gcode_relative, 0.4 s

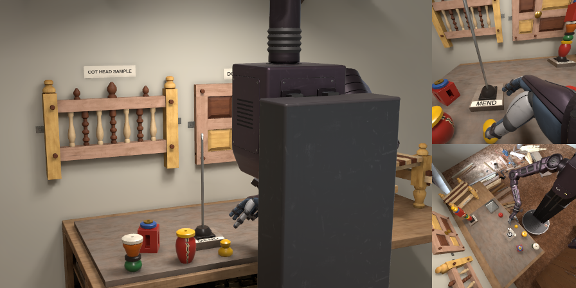R 485 -116 117, 26 66 -71, 93 -36 0, 73, tips 12 -4 105, 20 82 106, 5 82 106, -8 34 55, -18 33 50. Base. Camera -898 576 631, 89 -41 -19, -42 -91 0

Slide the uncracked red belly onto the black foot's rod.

G91 G1 X14.3 Y-92.5 Z6.9 A0.2 B0.0 C1.3 S72.7
